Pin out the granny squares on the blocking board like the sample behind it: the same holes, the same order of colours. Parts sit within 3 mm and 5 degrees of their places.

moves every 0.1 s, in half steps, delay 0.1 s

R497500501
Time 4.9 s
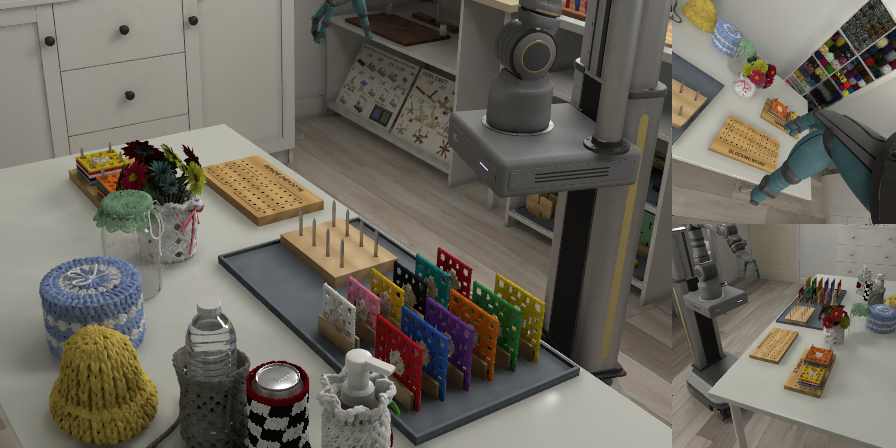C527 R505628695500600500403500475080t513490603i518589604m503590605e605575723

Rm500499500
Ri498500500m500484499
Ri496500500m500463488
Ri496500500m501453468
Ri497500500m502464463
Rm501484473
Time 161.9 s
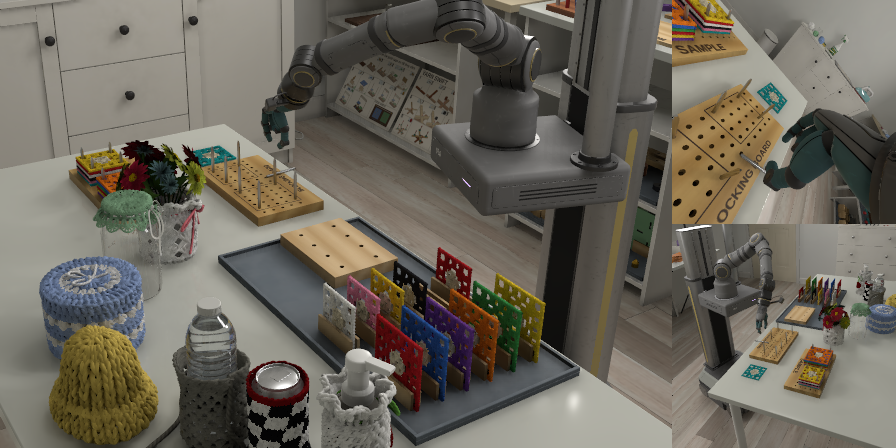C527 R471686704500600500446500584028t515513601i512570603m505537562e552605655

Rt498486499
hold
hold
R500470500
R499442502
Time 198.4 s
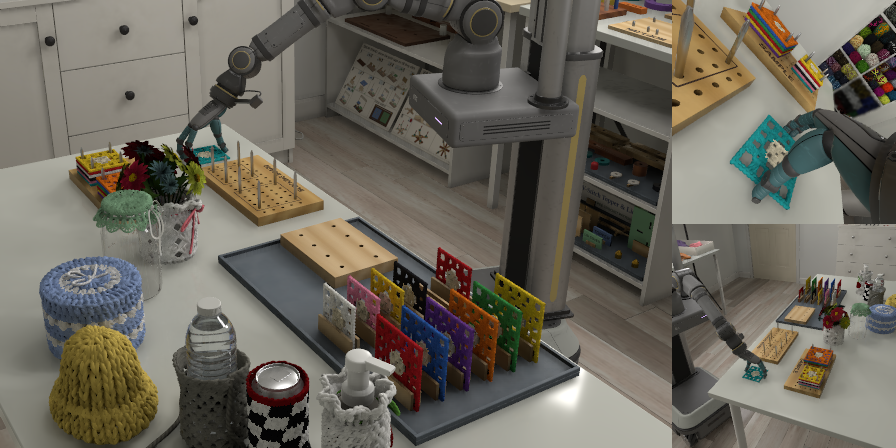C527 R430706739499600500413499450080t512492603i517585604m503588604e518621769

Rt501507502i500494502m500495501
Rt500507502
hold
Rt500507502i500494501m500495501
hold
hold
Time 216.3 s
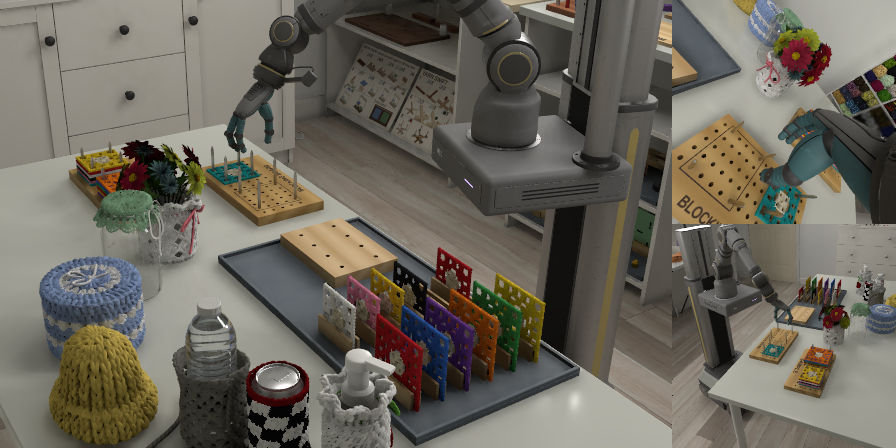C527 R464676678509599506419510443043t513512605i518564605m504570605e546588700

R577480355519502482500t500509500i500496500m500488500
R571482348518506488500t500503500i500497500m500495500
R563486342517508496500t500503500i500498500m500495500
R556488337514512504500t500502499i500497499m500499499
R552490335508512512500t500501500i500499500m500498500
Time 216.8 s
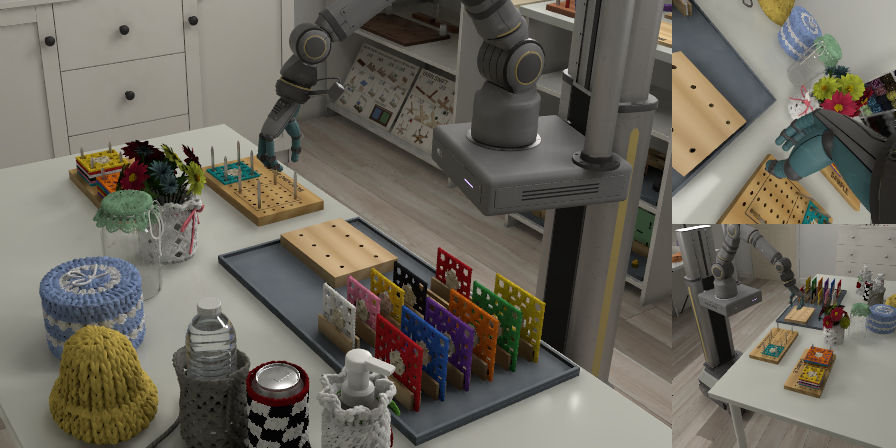C527 R480673646519597518419526447022t512522605i518556605m504558605e554585683

R549494332502512520500t500502499i500499500m500499500
R551498333495510526500t501506499i500497500m500498500
R552502335489508530500t500501500i500501500m499500500
R557504339480502531500t500504500i500498500m500499500
R560506343474498530500t500497501i500502501
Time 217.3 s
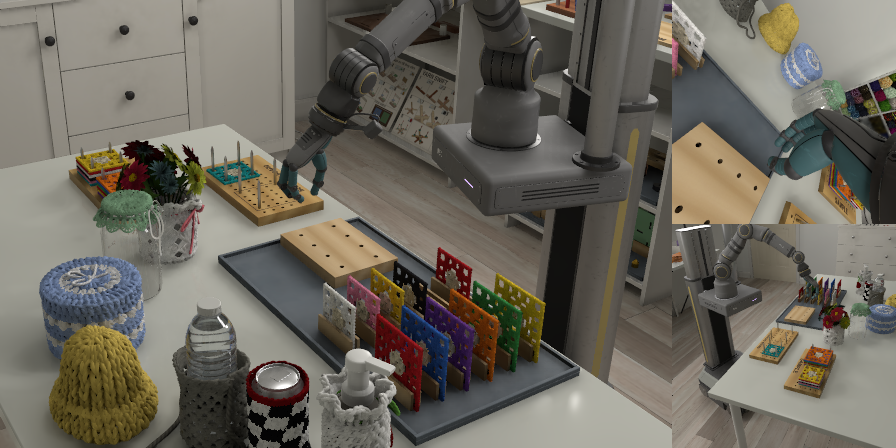C527 R491672607502599515412509454017t513526604i518554605m503556605e565590662

R566508348468492528500
R569508351467490525500
R571510357470488519500
R569514362474488515500
R560520378483492510500
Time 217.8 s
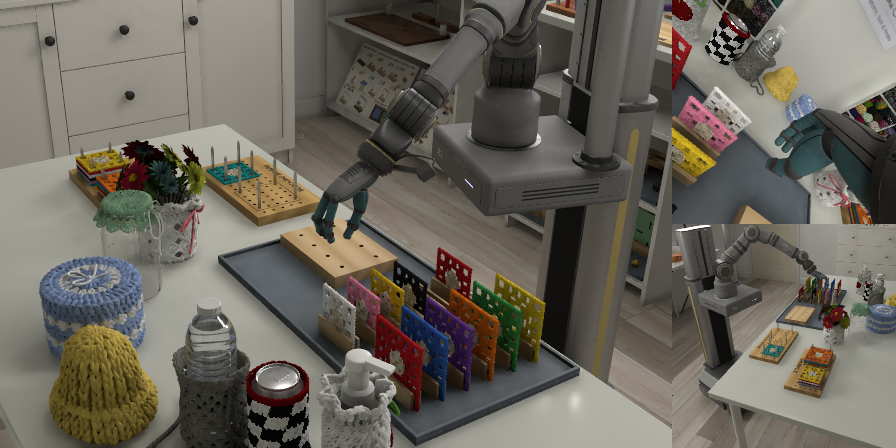C527 R505674574484599494416484449019t513523605i518556606m504555605e578599648

R548528401
R530534437495498502500
R514536469
R504524491
R500512500
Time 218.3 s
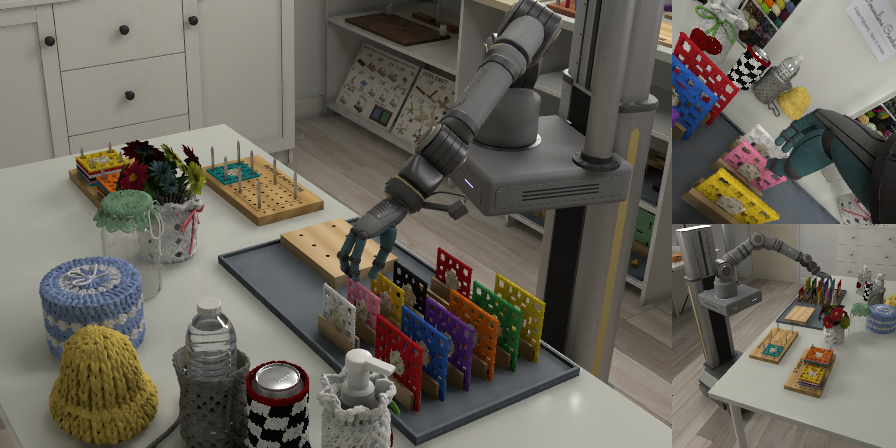C527 R512681561482598489417479448019t513523605i518556606m504555605e581609642

hold
hold
hold
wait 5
R500522500t500505500i500493500m500495500
R502542501
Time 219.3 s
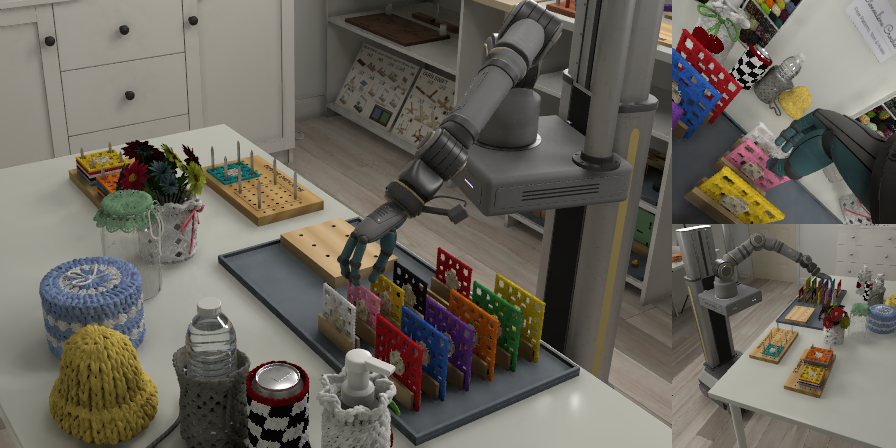C527 R512681561482598489417479448019t513523605i518555606m504555605e581609641

R502544501t500505500i500493499m500495500
R502528501t500505500i500493499m500495500
R499512502t500505500i500494500m500495500
R499504502t500505500i500495500m500495500
Rt500500499i500500499m500495500
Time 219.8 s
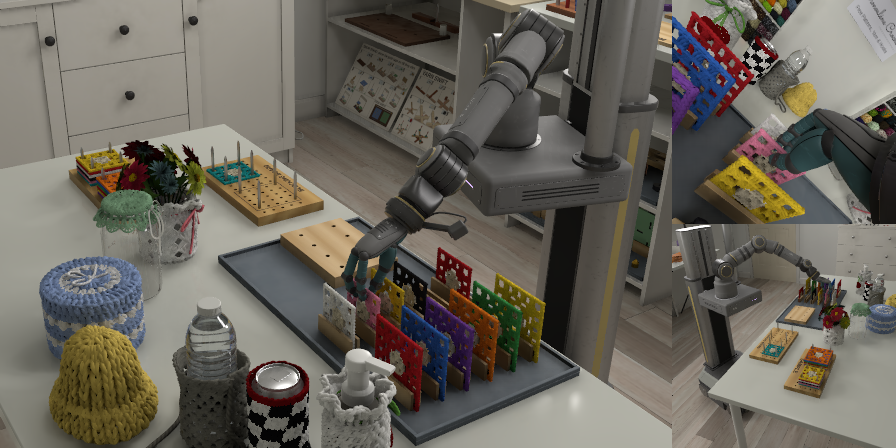C527 R512688560482598489417479448003t513530605i518546606m504547606e582613639

Rt500503499i499496499m500499500
Rt500508497i499494498m500499499
R499496502t501510497i499493498
R499474502
R497444503t501508498m500498499
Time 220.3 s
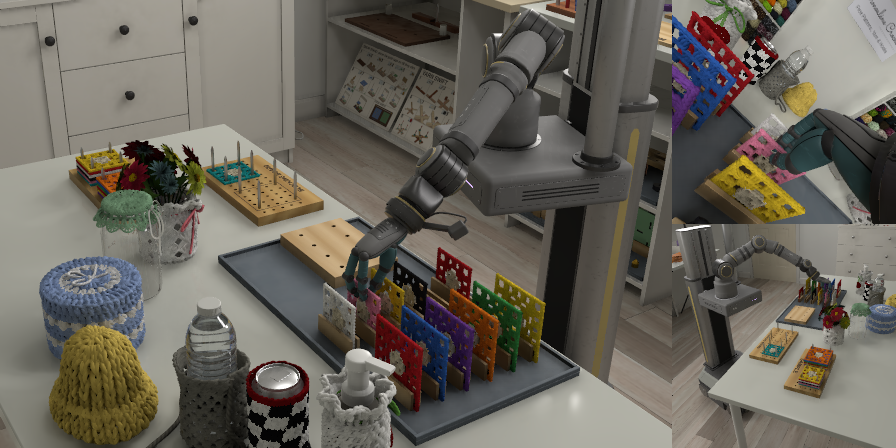C527 R512687560482598489417479448002t513531604i518545606m504546605e582613640

R494400508501500498500
R487368520504500495500
R469360552505502489500
R450376589505506483500e463412575
R432418625496518470500e457420584
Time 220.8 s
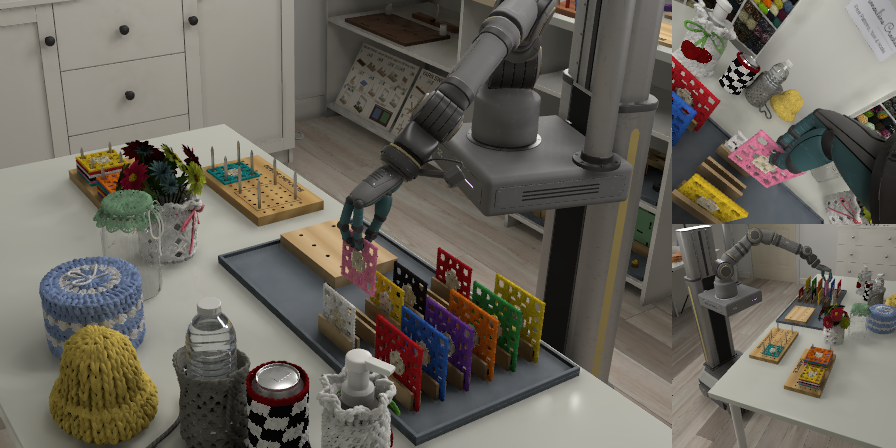C527 R509665565486599491416483448002t513531605i517545606m504546605e579601647

R425458646485534459500
R426488653474550449500
R434502650467562446500
R443508645461570444500
R448512643461572444500
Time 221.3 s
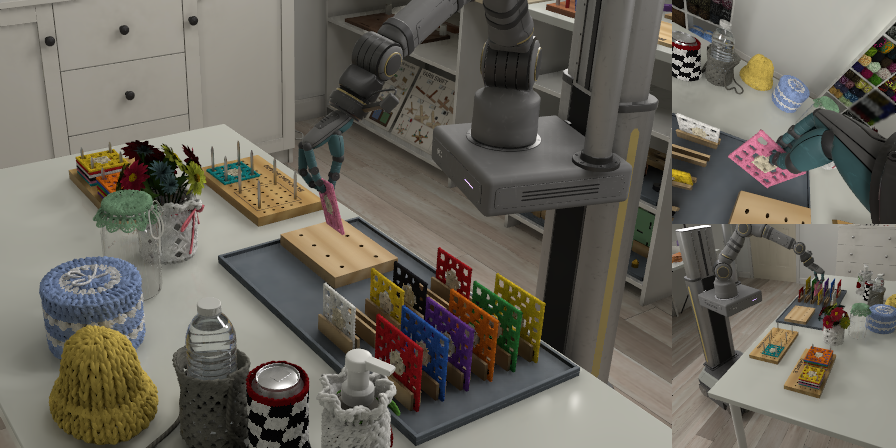C527 R496658595513596475403507477002t513531605i517545606m504546605e569587664

R452514645460574446500
R456514645460574446500
R460514646461576448500
R464516648461578450500
R466518647462580453500
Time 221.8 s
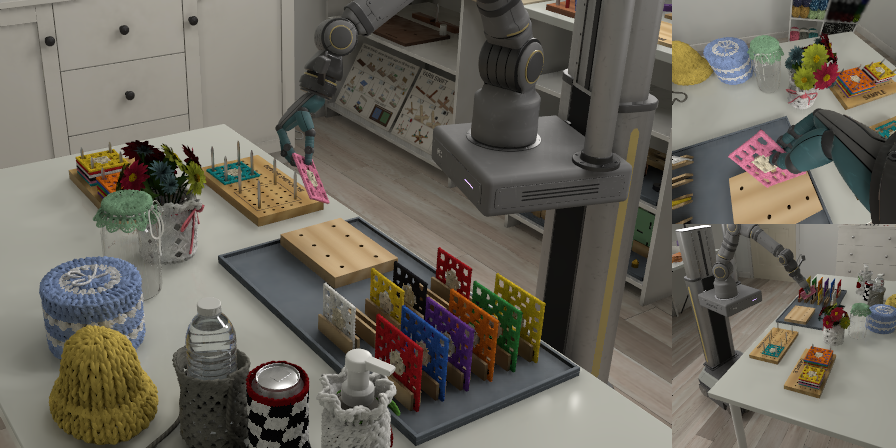C527 R486661625524575438414546522002t513531605i517545606m504546605e564582679

R469518646461582455500
R470518644461584459500
R469518641460586461500
R465520640459590465500
R463522634457592468500
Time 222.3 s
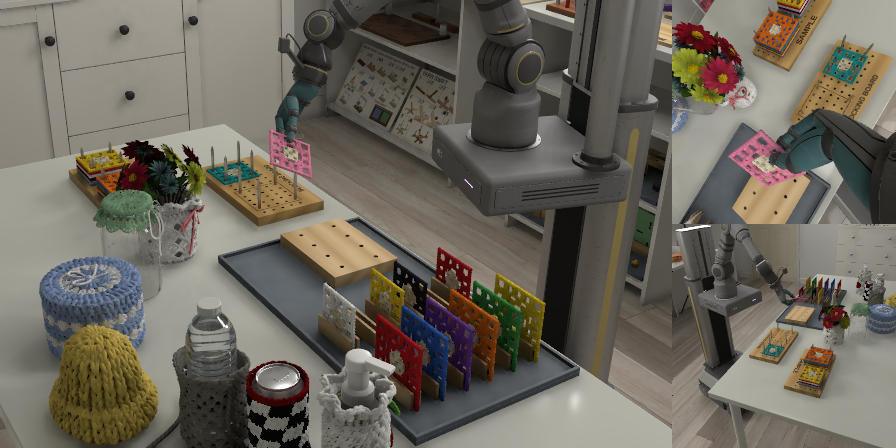C527 R479664655495548412456578545002t513531605i517545606m504546605e561580688

R460522631455594474500
R457520628453594477500
R451522632450594480500e465514515
R445526635450592485500
R437536638453580493500
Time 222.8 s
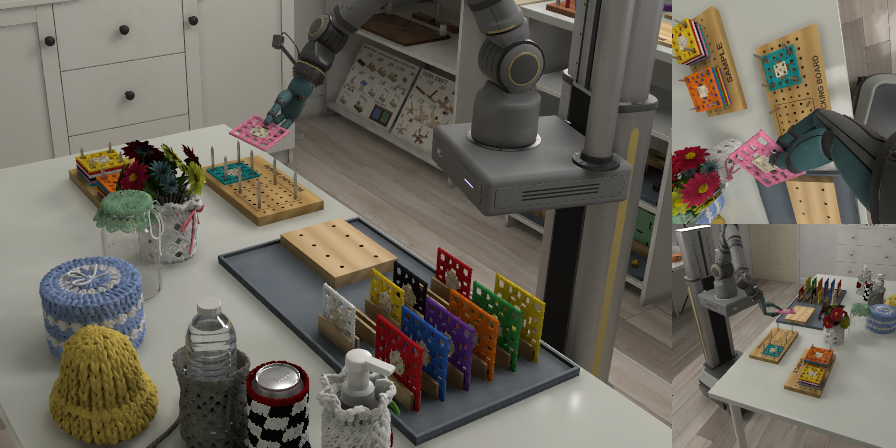C527 R468668683442523422501596527002t513531605i517545606m504546605e556582693

R436550636462566501500
R447568612476544505500
R462580582489524506500
R480576546496510505500
R492560518
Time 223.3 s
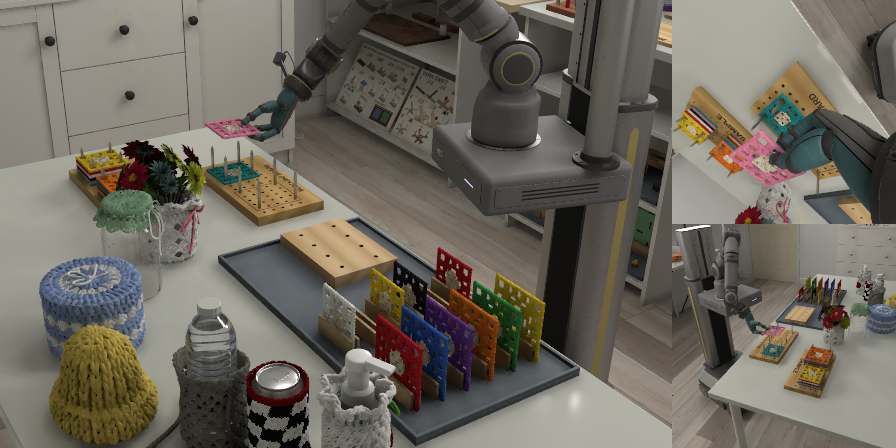C527 R455681709416507446506600504002t513531605i517545606m503546605e539594700

R498536504
R500516500
hold
hold
hold
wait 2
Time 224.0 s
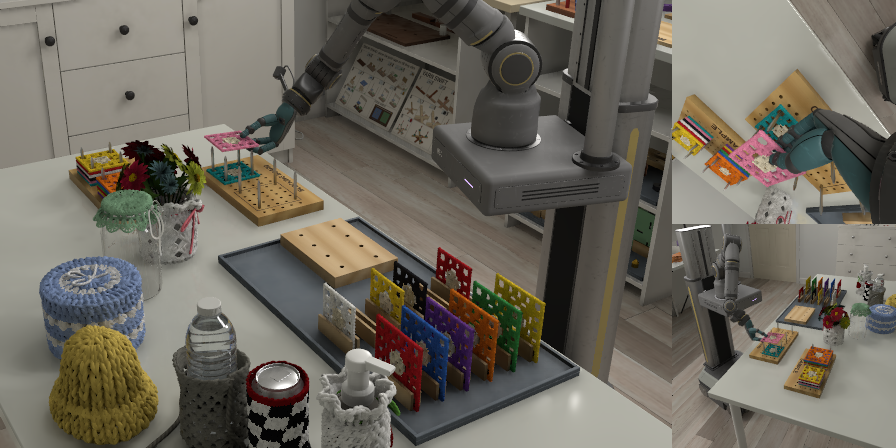C527 R455686709416507447506600504002t513531605i517545606m504546605e536597701

R499500497
hold
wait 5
R501504503501500492500
R502508505502500486500
R501514507
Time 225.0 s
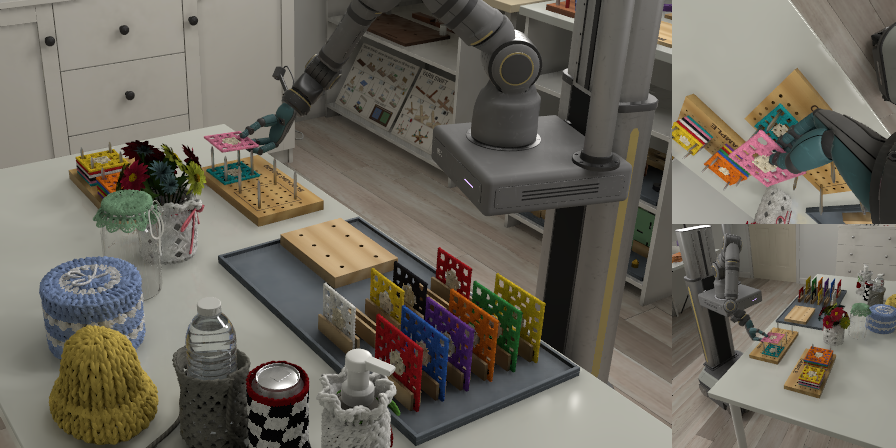C527 R455686709416508447507600504002t513531605i517545606m503546605e536597701

R502518505
R501522503
R500522500502500496500
R498520499507500488500
R498516499512500477500
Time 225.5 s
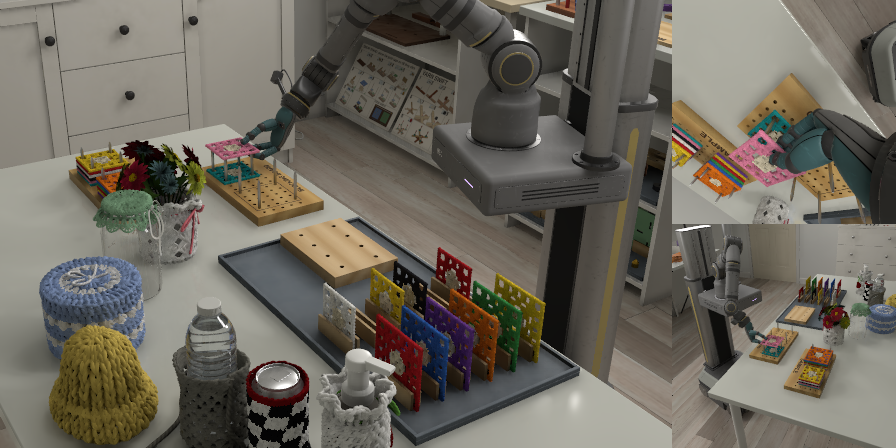C527 R456690710416513447513599505002t513531605i517545606m504546605e535599701

R496514498517500470500t500508497i500495498m500497498
R496514498520500469500
R495512498518500473500
R496510498515502480500
R498506499510502487500
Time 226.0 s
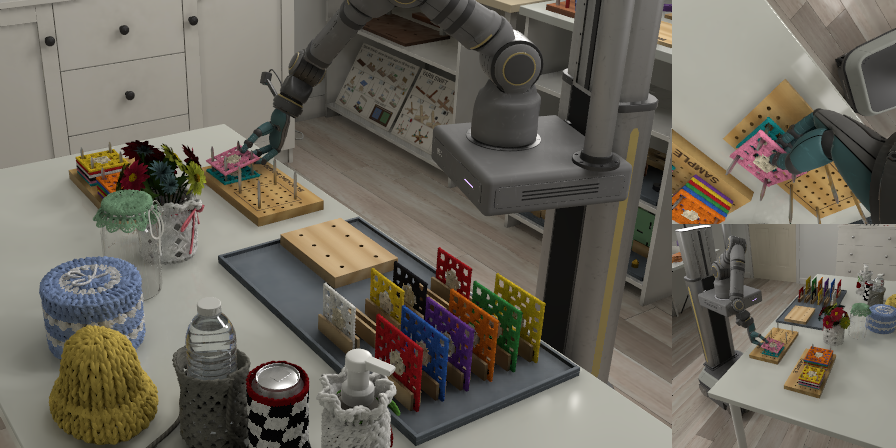C527 R455695710421534449531594516002t512531604i518545606m503546605e534600695

R498502499
R499500502501500498500
hold
hold
hold
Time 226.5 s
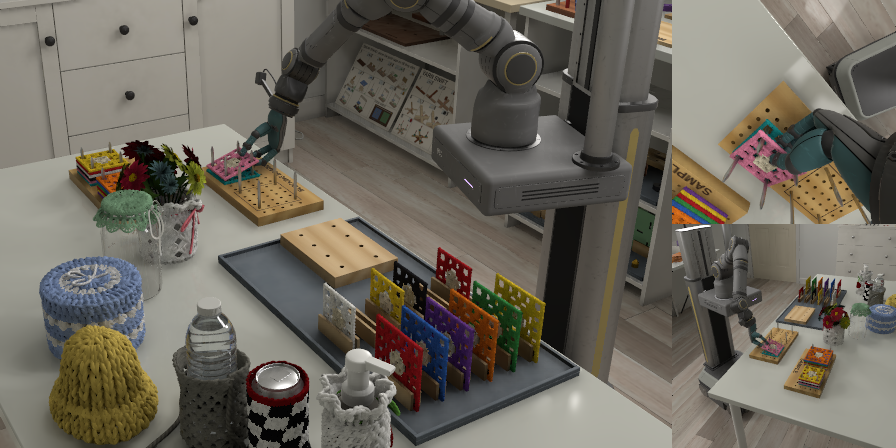C527 R455696710423541451536591519002t512531604i518545606m503546605e533601693

R500498500t500504499i500498499m500499499
R498498499501500498500t500501500i500499500m500499500
R498496499503500493500t500499500i500501500m500501500
R496494498507500488500t500498500i500502500m500502500
R495492496512500481500t500498500i500502500m500503500
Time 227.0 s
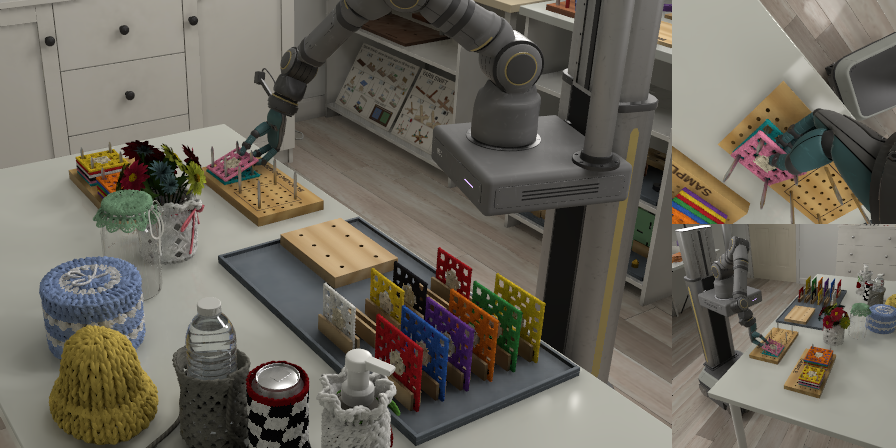C527 R455695710424544452539590521005t512529605i518546606m503547605e533601692

R495492496518500475500t500497500i500503500m500503500
R495496498521500468500t500494500i500509500m500507500
R497498501522500464500
R505502504524500465500
R510504507523500468500
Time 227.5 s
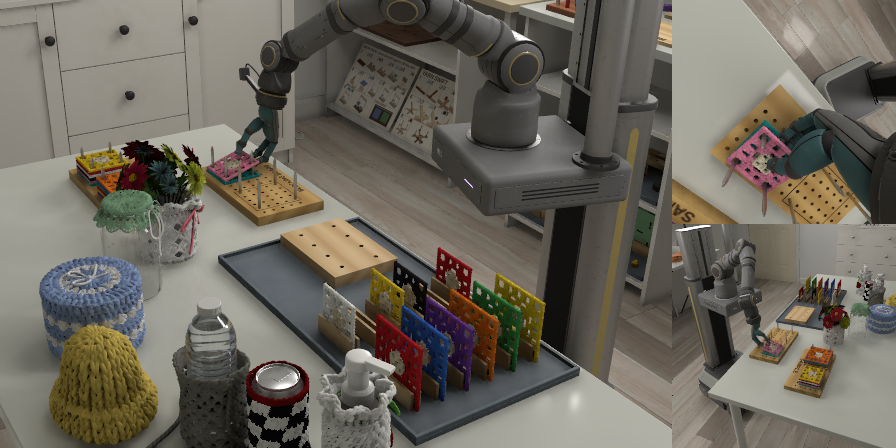C527 R454695709435564459556577532018t512523605i518554606m503554605e532605686

R516504509520498474500t501500500
R518506510518494479500
R512508507513494486500
R504508502
R493506495
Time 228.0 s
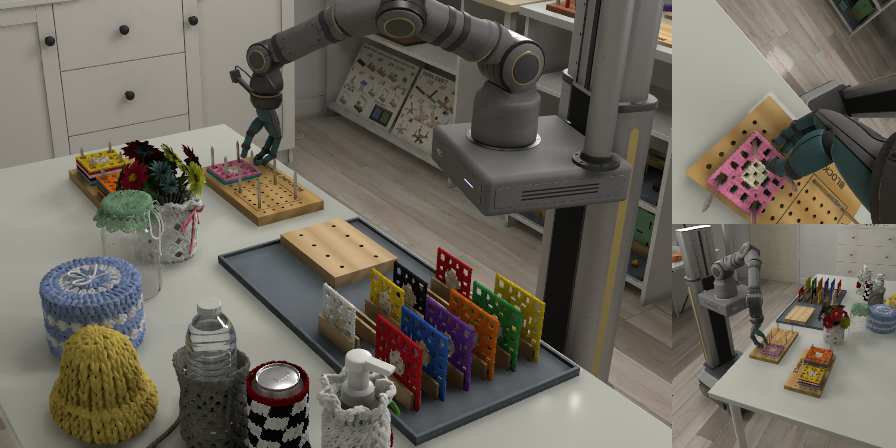C527 R458697711448579467566562543020t513523605i518556606m503555605e530611682

R490504493
hold
R498496499
R510480507
R524456510
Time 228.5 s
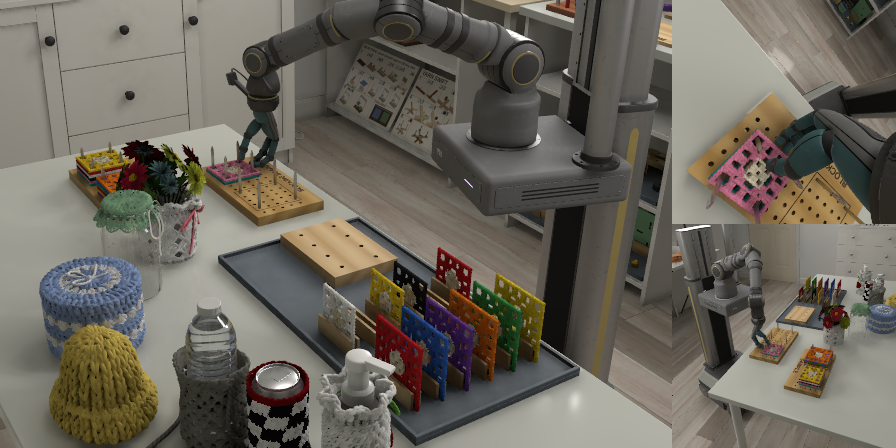C527 R457697711448579467566561543020t513523605i518556606m503555605e530611681

R534418491500496500500e542444479
R543394457504490502500
R553402409511470505500
R562430374518450508500
R562460357525428513500
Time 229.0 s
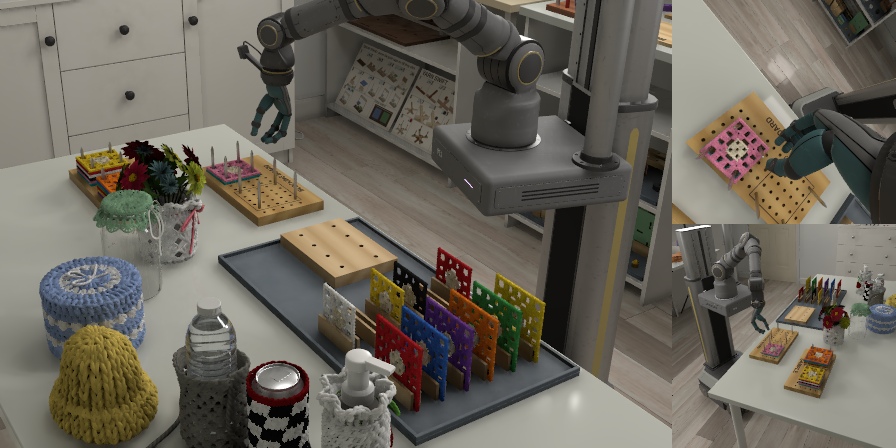C527 R465680702450579465560561551020t513523605i518556606m503555605e539600676

R558478357532412516500
R554488362535406520500
R551492367537404520500
R552492370536404522500
R553492373536404522500
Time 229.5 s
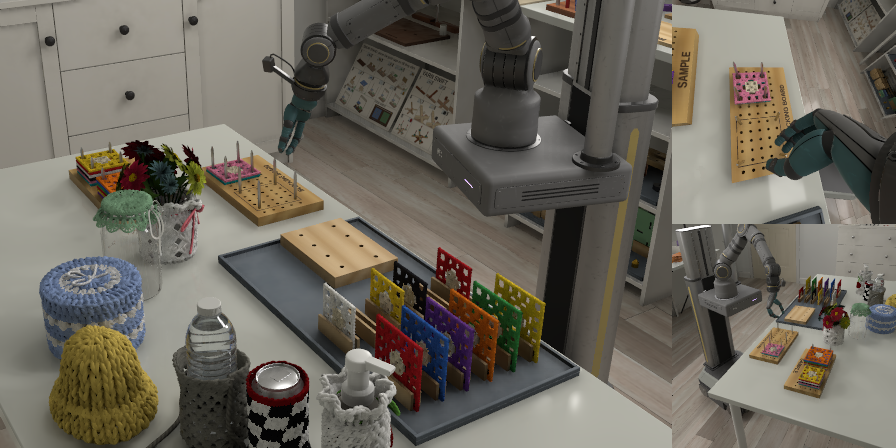C527 R478676672465583457506547588020t513523605i518556606m503555605e562589666

R556490372536406522500
R556490372538408523500
R558490372538408523500
R560492373538408523500
R563492375538408523500
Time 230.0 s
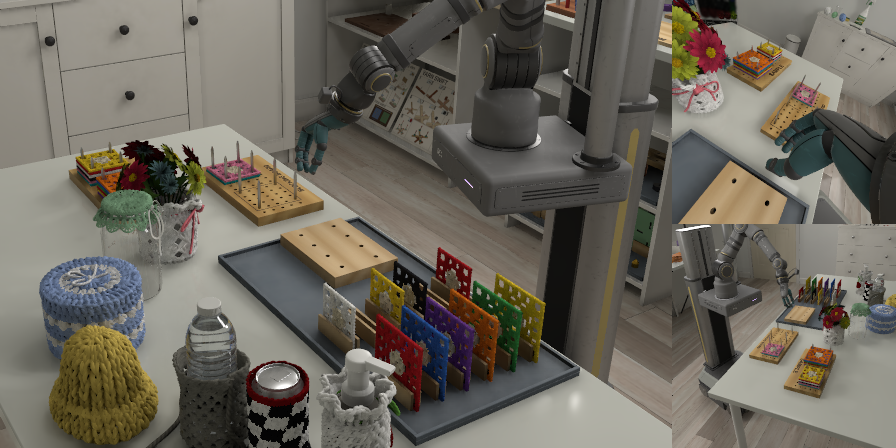C527 R490674645479590463439518577020t513523605i518556606m503555605e581587661

R564492378538410523500
R566492378539408521500
R566490378537408520500
R568490379537406520500
R569490377535404520500
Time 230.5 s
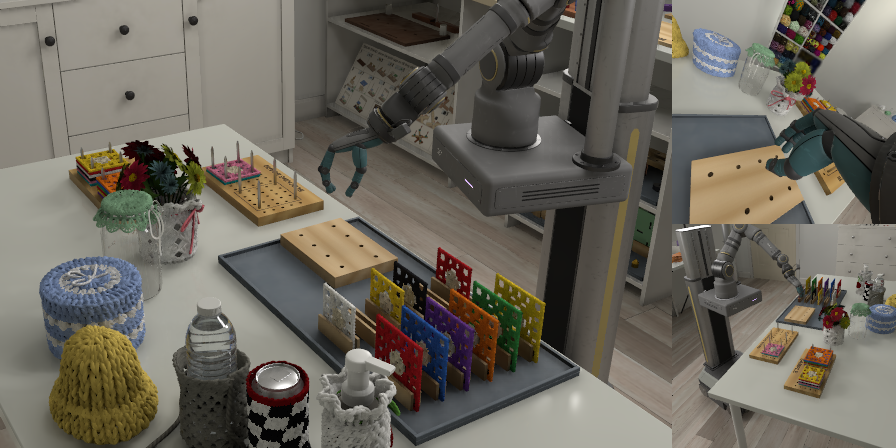C527 R506673616484597480402487514020t513523605i518556606m503555605e597590658

R574492371533406519500
R578492362529410515500
R584496353521426511500
R582502352512446507500
R573522368505470504500
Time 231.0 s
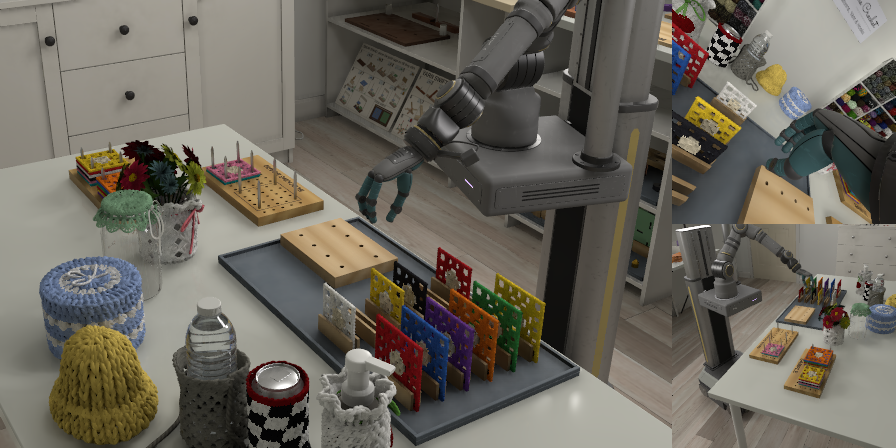C527 R523672586482598490414480453020t513523605i518556606m503555605e597591657

R557540394
R534552436498496499500
R515548470
R502532495
hold
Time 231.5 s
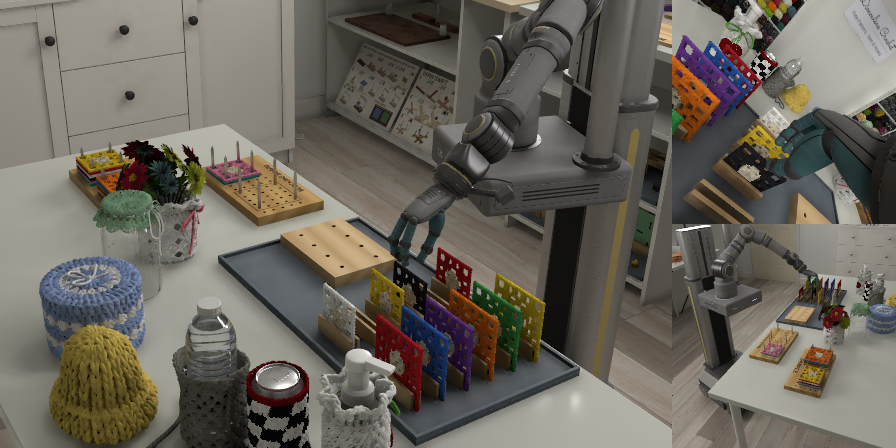C527 R531680572482598489417479448020t513523605i518556606m503555605e598600649

hold
hold
R497500501
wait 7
R498498504
hold
hold
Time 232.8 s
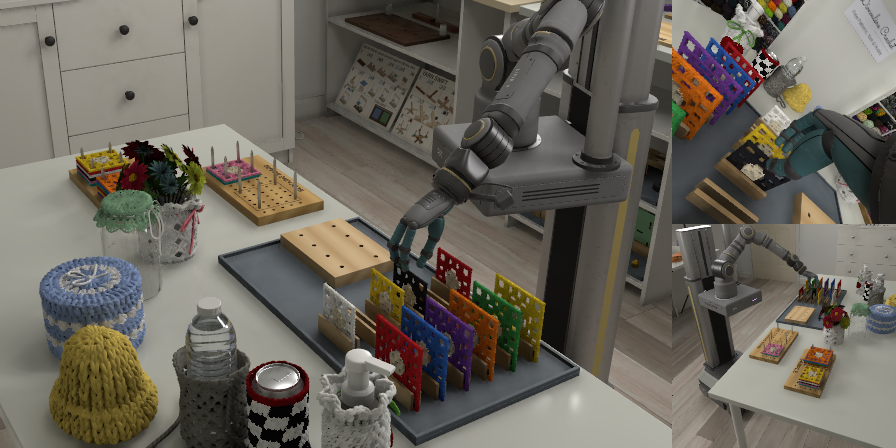C527 R531681572482598489417479448020t513523605i518556606m503555605e599601648

hold
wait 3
R499524502500498500500t500506500i500493500m500496501
R498544504
R498546504t500506500i500492499m500495500
R497530501t500505499i499492499m500494499
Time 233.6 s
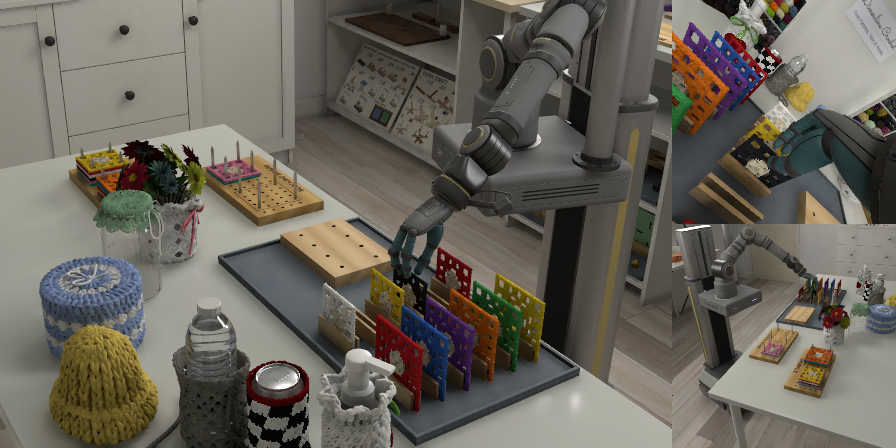C527 R531686572482598489418479447011t513528605i518550606m503552606e599603647

R497514501t500505500i499493500m500494500
Rt500505500i500494500m500495500
R499502502t500499500i500500499m500495500
Rt500503499i500495498m500499499
Rt501508497i499493497m500499499
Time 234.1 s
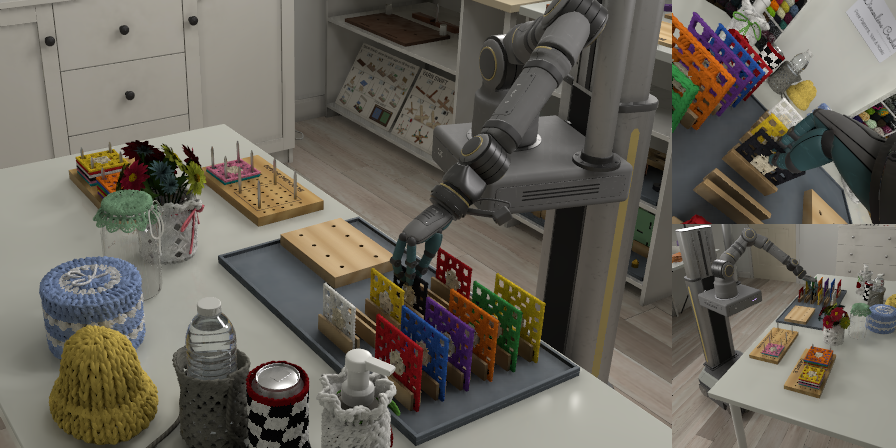C527 R531688572482598489418479447003t513529605i518545606m503545606e600605645

R499498502t501510497
R499476502t501509497i500496498m500499499
R497446503
R492400508503500497500
R483368519505500493500
